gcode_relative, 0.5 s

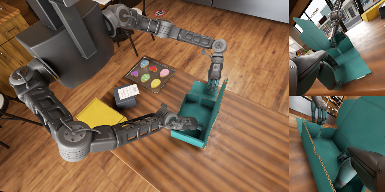R 565 92 17, 1 1 -100, 68 73 1, 96, tips 15 -12 123, 21 104 125, 4 103 125, -13 107 121. L 530 390 22, 11 -21 -97, -38 90 -23, 41, tips 14 -18 125, 21 -74 125, 4 -74 125, -12 -75 122. Base. Camera 698 -240 839, -45 36 -82, 77 63 -14

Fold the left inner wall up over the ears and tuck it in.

T1 G91 G1 X0.0 Y0.0 Z0.0 A0.0 B0.0 C0.0 S86.0
T1 M100 (middle) -0.4 2.5 0.3
T2 G91 G1 X-0.3 Y1.9 Z9.3 A-8.8 B-2.1 C0.0 S38.0
T2 M100 (thumb) 0.5 -0.6 -1.1
